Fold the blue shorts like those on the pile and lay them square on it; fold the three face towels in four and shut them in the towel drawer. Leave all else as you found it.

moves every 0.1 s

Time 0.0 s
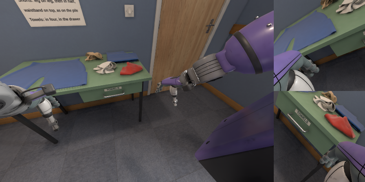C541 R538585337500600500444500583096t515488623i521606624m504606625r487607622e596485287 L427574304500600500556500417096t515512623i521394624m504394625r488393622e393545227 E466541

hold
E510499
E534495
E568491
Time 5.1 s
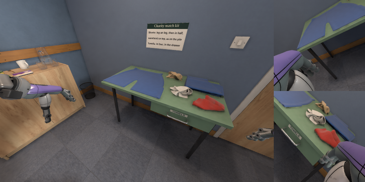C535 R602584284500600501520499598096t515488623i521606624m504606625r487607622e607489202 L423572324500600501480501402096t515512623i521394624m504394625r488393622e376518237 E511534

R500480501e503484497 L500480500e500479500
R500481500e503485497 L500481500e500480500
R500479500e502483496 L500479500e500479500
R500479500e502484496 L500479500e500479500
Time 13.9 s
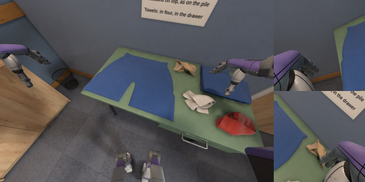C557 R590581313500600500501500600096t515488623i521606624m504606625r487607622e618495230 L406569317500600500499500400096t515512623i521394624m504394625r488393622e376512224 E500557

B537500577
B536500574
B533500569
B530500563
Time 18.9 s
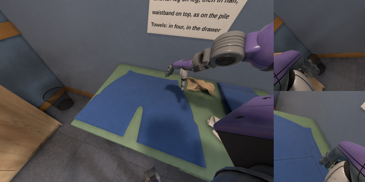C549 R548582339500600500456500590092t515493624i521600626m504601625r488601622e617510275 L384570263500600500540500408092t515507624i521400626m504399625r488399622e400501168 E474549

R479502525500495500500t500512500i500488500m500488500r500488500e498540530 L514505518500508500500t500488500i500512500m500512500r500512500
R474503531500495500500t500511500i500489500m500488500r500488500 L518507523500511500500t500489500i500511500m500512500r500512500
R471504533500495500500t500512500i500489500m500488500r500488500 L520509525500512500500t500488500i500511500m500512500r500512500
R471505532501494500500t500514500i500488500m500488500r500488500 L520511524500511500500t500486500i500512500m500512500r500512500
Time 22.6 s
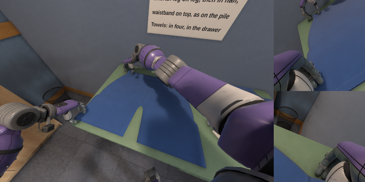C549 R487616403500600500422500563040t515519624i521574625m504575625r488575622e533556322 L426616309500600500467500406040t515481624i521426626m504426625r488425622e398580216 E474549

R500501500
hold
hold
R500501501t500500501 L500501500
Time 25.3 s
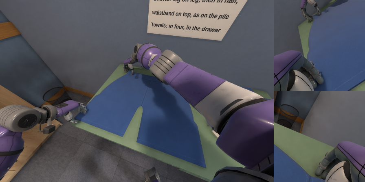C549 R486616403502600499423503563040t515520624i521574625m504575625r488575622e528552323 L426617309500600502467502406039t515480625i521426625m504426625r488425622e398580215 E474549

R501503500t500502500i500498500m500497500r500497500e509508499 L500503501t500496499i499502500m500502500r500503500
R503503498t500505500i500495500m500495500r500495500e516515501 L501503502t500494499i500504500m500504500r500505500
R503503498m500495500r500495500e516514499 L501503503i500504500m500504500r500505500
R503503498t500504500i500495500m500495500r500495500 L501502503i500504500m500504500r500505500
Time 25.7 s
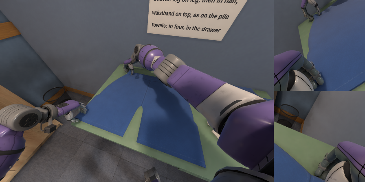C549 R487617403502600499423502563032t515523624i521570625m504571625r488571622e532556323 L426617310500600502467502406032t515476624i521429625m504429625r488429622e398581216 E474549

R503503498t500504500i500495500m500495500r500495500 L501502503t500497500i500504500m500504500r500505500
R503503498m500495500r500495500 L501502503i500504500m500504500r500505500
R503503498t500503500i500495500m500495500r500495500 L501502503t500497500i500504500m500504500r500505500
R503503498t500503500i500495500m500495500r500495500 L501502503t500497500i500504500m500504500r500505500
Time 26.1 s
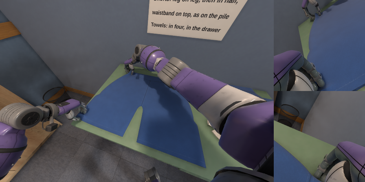C549 R488616402502600499423502563023t515528624i521566625m504565625r488565622e536558322 L427617311501600502467502406025t515474624i521434625m504434625r488435622e399581217 E474549

R503503498t500503500i500495500m500495500r500495500 L501502503t500496500m500504500r500505500
R503503498t500503501i500495500m500495500r500495500 L501502503t500496500i500503500m500504500r500505500
R503503498i500495500m500494500r500495500 L501502503t500496500i500503500m500504500r500505500
R503503498t500503501i500495500m500494500r500495500 L501502503t500496500i500503501m500504501r500505500
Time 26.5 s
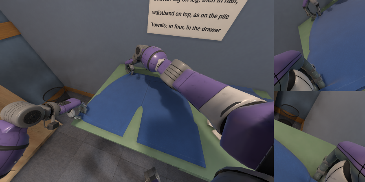C549 R489616401502600499423502563012t515532624i521560626m504559626r488559622e539560322 L427617313500600502467502406017t515470624i521439625m504439625r488441622e399581219 E474549

R503504498t500504500i500494500m500494500r500494500 L500502503t500495500i500503501m500504501r500505500
R503504498t500504500i500494500m500494500r500494500 L500502503t499495500i500503501m500504501r500505500
R503504498t500504500i500493499m500494499r500494500 L500502502t499495500i500505500m500505500r500505500
Rt500504500i500492499m500493499r500494500 Lt499495500i500505500m500505500r500506500
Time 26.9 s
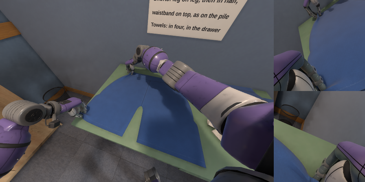C549 R490616401502600499423502563003t515536624i521556626m504554626r488552622e541561322 L427616314500600502467502406007t515465625i521444626m504444626r488447622e400582220 E474549

Rt500505500i500492498m500493499r500495500 Lt500495500i500506500m500505500r500506500
Rt500503499i499496498m500497498 Lt500494500i500506500m500506500
Rt502517494i499488495m501493496 Lt500493500i500507499m500506500
Rt504531487i498483493m501489494 Lt500491499i500507498m500507499
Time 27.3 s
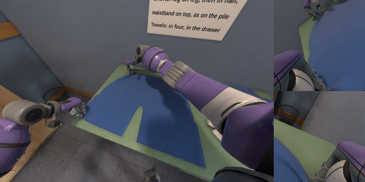C549 R490616400502600499423502563001t514535625i521551626m504552626r487547622e542562322 L427616314500600503467503406001t515464626i521447626m504448627r488453622e400582220 E474549

Rt505539482i498479490m501486493 Lt501483494i499511496m500506497
Lt502470487i498518492m501510494
Lt504460480i496524489m501512493
Lt504461480
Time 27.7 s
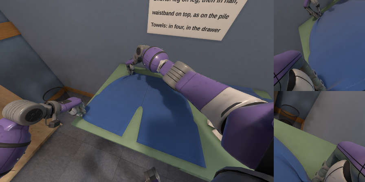C549 R490616400502600499423502563000t514538625i521552626m502552627r488547622e542562322 L427616314501600502467502406000t514462626i520448626m504449626r488453622e400582220 E474549

R501504500i498477489m503485493 L499503500
R501502500500500500500 L499500500499500500500
R501498500501500501500t505537481 L500496500
R501494500502500502500 L500491500499500500500
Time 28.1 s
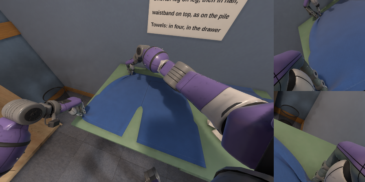C549 R490616400501600500423501563000t515537625i521552626m507553628r488547622e543562321 L428616314501600501467501406000t515461625i523449626m501450626r488453622e400581220 E474549

R502491500502500503500 L500485500499500501500t505462481
R502489499502500504500 L501484499i495524488m503511494
R502490499502500503500 L502483499499501500500
R503491499502499503500 L502483499499503500500
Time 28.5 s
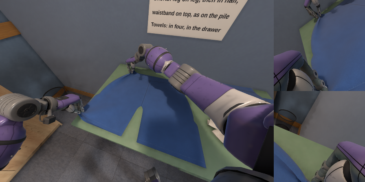C549 R491611400497600503423496563000t515538625i521552626m507553628r488547622e548564321 L428609313500600500466500406000t513460625i523450626m501450626r488453622e398579222 E474549

R503492499502498503500 L503484499500505500500
R503493499502498503500 L504485499500506500500
R502493499502498503500 L504485498500507500500
R502495499502499502500 L504488499500506500500
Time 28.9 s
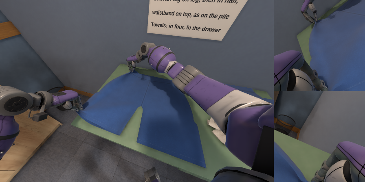C549 R492608400492600506421490561000t515538625i521552626m507553628r488547622e552565320 L430602313500600500458500409000t512460625i523450626m501450626r488453622e397576224 E474549

R502497499 L502491499500505500500
R501499500501499501500
L500499500
R500500500500500500500
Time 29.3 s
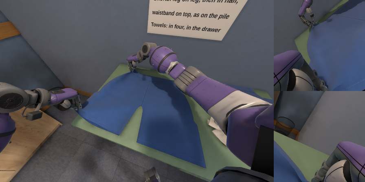C549 R492607400491599508421488560000t515538625i521552626m507553628r488547622e554566320 L430600313500600500454500411000t512460625i523450626m501450626r488453622e397576225 E474549

hold
hold
hold
R501499500 L502494499500501500500
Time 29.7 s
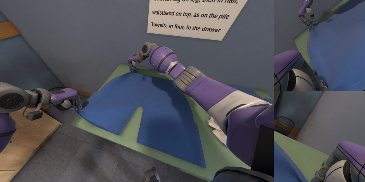C549 R492607400491599508421488560000t515538625i521552626m507553628r488547622e554566320 L430600312500600500454500411000t512460625i523450626m501450626r488453622e397576225 E474549

R501497500500500501500 L504488497500502500500
R502496499501500502500 L506482496500503500500
R502495499502500502500 L508478495499504500500
R502495500502500502500 L510476495500504500500
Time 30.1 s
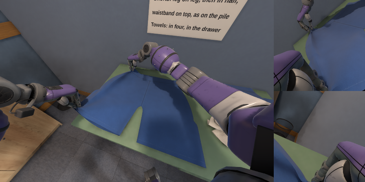C549 R493605399489599510421485560000t515538625i521552626m507553628r488547622e556566319 L434591311500600500450500413000t512459625i523450626m501450626r488453622e396573227 E474549

R502495500501500502500 L511476494500504500500
R503495500501500502500 L512478493499505500500
R503494500501500502500 L513478493499505500500
R503495500502500502500 L514478493500505500500
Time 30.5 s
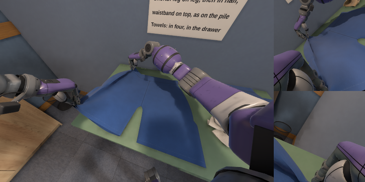C549 R494603399486598511422482560000t515538625i521552626m507553628r488547622e558567319 L439581308500600500444500417000t512459625i523450626m501450626r488453622e395570231 E474549

R503495499 L515479493500505500500
R503495499501501501500 L517481492500506500500
R503494500501502502500 L517482492500506500500
R503495500501502502500m498484491 L518483491499505499500
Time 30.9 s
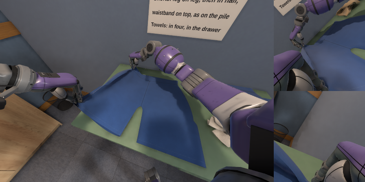C549 R495600399483598513423479561000t515538625i521552626m507553628r488547622e561567318 L446573304500600501438500422000t512459625i523450626m501450626r488453622e395567236 E474549

R503495500502501502500 L520484491499505499500
R503495500502502502500 L521486492500505500500
R503495500502502502500i497477489 L522488492500504500500
R504496500502502502500t504536482 L523489491500503500500
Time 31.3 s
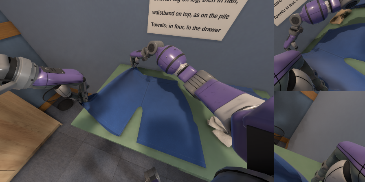C549 R496598399481597517426475562000t515539625i522552626m503549626r488547622e564568317 L456567301500600501433500426000t512459625i523450626m501450626r488453622e397565242 E474549

R504496500502502502500m502488493 L522491492499503500500
R503497500501502502500 L519493493499503500500
R503498500501501502500 L514496495
L507498497
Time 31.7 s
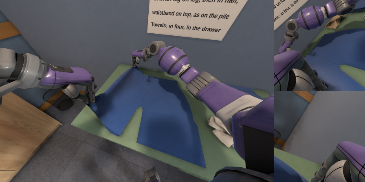C549 R497597399478596519428471563000t516539625i522552626m505550626r488547622e567569315 L463565298500600500431500428000t512459625i523450626m501450626r488453622e400563247 E474549

L502499499
hold
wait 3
B497497500
B492492500
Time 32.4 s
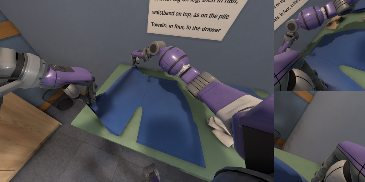C549 R497597399478596519428472563000t516539625i522552626m505550626r488547622e567569315 L463565298500600500431500428000t512459625i523450626m501450626r488453622e400563248 E474549

B486486500
B480481500
B476476500
B473473500
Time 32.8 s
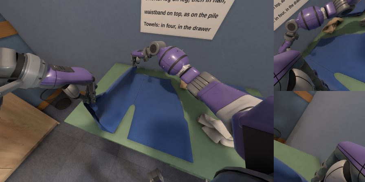C549 R497597399478596519428471563000t516539625i522552626m505550626r488547622e565569316 L463565298500600500431500428000t512459625i523450626m501450626r488453622e398563249 E474549

B469469500
B466466500
B465465500
B464465500
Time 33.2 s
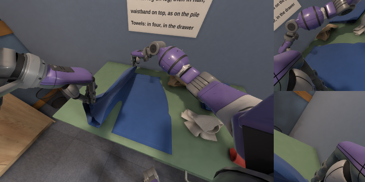C549 R497597399478596519428471563000t516539625i522552626m505550626r488547622e564569316 L463565298500600500431500428000t512459625i523450626m501450626r488453622e397563249 E474549

B464465500
B465466500
B468467500
B471471500
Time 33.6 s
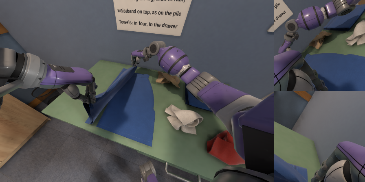C549 R497597399478596519428471563000t516539625i522552626m505550626r488547622e564569316 L463565298500600500431500428000t512459625i523450626m501450626r488453622e397563249 E474549

B474474500
B479479500
B483483500
B489489500
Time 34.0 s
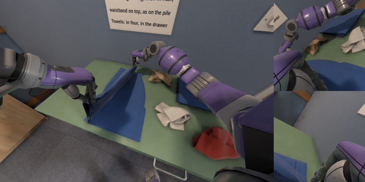C549 R497597399478596519428471563000t516539625i522552626m505550626r488547622e565569316 L463565298499600500431500428000t512459625i523450626m501450626r488453622e399563248 E474549

B494494500
hold
hold
hold
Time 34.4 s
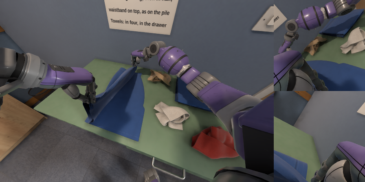C549 R497597399478596519428471563000t516539625i522552626m505550626r488547622e567569315 L463565298500600500431500428000t512459625i523450626m501450626r488453622e400563248 E474549

hold
R500500500
R500500500 L500500500
hold
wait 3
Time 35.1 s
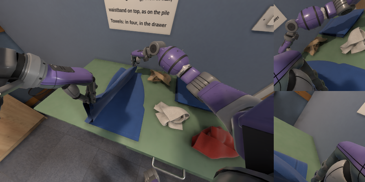C549 R497597399478596519428471563000t516539625i522552626m505550626r488547622e567569315 L463565298500600500431500428000t512459625i523450626m501450626r488453622e400563248 E474549

hold
R502501500 L504502498
R503502500 L510505495501501501500
R505504500501500501500 L516508493502502501500
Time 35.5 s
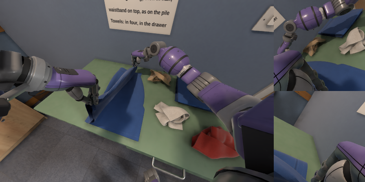C549 R498597398478596519428471563000t516539625i522552626m505550626r488547622e567569315 L466566297499600501430500429000t512459625i523450626m501450626r488453622e401564248 E474549

R506506500 L520511491502502501500
R507506500 L521513491501502502500
R507505500501500501500 L521514490501502502500
R507506499 L521515490502502502500
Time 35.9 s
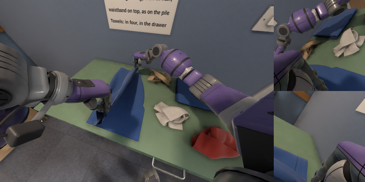C549 R501599398477595520428469562000t516539625i522552626m505550626r488547622e570571313 L475572293496600504428500431000t512459625i523450626m501449626r488453622e404567251 E474549

R507506499501501501500 L520516491502502502500
R507506500502501501500 L519517491502502502500
R507508500502500501500 L519519491502502502500
R507507499501500502500 L518520492503502502500
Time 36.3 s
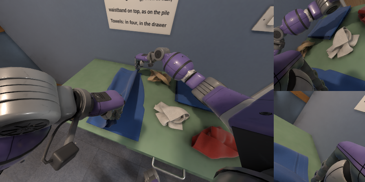C549 R503602397475594522429467562000t516539625i522552626m505550626r488547622e572572311 L483579290493599508426500432000t512459625i523450626m501449626r488453622e408572252 E474549

R506507499501500502500 L517520492503502502500
R506507500502500502500 L516521492502501502500
R506507499 L515522492502501502500
R506507499502500501500 L514523494502502502500
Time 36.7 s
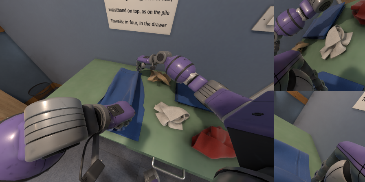C549 R506605397473593524430464562000t516539625i522552626m505550626r488547622e575574309 L489588287490599512425500434000t512459625i523450626m501449626r488453622e412577252 E474549

R505507499502500502500 L513524494502502503500
R505508500502500502500 L513525494503501503500
R505508500 L512524493504500502500
R505508500501500501500 L511524492504500502500
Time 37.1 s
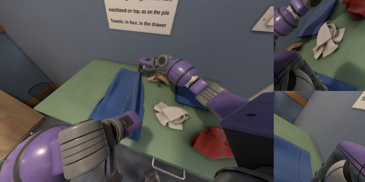C549 R507608396471592526431461560000t516539625i522552626m505550626r488547622e576576307 L494599285486598517425500434000t512459625i523450626m501449626r488453622e416583249 E474549

R505508500502500502500 L510524493503500503500
R505510499 L510526494503500503500
R504509500501501501500 L509525494503501503500i496522489
R503507500501501501500 L507521495503501503500
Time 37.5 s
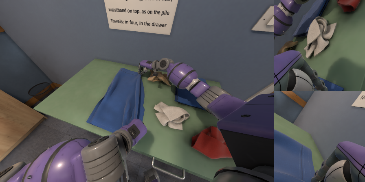C549 R509612395469591527432459560000t516539625i522552626m505550627r488547622e578578305 L498609283481596522424500435000t512458625i522450626m501449626r488453622e419589245 E474549

R502505501501500501500 L505516496502500502500
R501503501 L503509497501500501500
hold
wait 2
Rt503532485i497481491m500490494r500502500 Lt507469485i497519491m504510495r500497500
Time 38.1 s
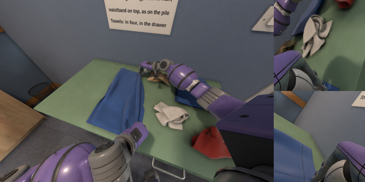C549 R509613395468591528432458560000t516539625i522552626m505550627r488547622e578579304 L499612283480595524424500434000t512458625i522450626m501449626r488453622e421591243 E474549

R501500501t501513494i498496497m499503498r500507500 L501501498t505488494i499503498m503499497r500493500
R501499501t500491499i499514500m499514500r499518501 Lt503512499i499485500m500483500r499476502
R501499501t500482500i499519500m499524501r500520500 L502501497t503521500i500481500m500481499r499476500
R501499500t500479500i499518499m500521499r501514500 Lt502525501i498481499m501481500r500481500
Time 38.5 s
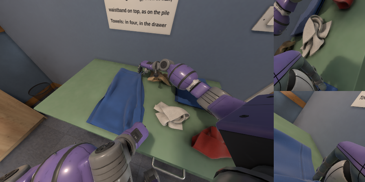C549 R510612396468591528432458560013t516534624i521562626m504562626r487562623e578578305 L499612282480595523424500435013t515465624i521438626m503436626r487434623e421591243 E474549

R501500499t499486500i500512499m500511498r501508499 L501499499t500515501i499488499m501490499r501493498
R501500499t500495500i500504499m500502498r500506499 Lt500505500i499496499m501497499
R501499499t500500501m500499500 L501499500t500499500m500501500
R501499499 L501500500
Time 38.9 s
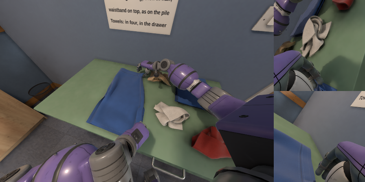C549 R510612395468591528432458560038t515520624i521573625m504573625r488572621e579578304 L500612282480595523424500435038t515480624i521427625m504427625r488427621e421591243 E474549

Rt500501500 L501500499
hold
hold
hold
hold
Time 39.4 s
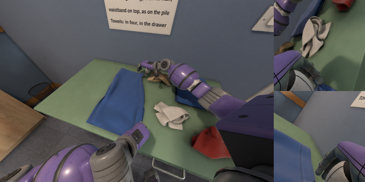C549 R510612395468591528432458560037t515521624i521573625m504573625r487573621e579578304 L500612282480595523424500435036t515479624i521427625m504428625r488427621e422591243 E474549

R502495498499500499500 L503493502498500498500
R505488496498500498500 L506486505495500495500
R509480494498500497500 L506478511492500493500
R511475491496501496500 L504471516490500492500e503486522
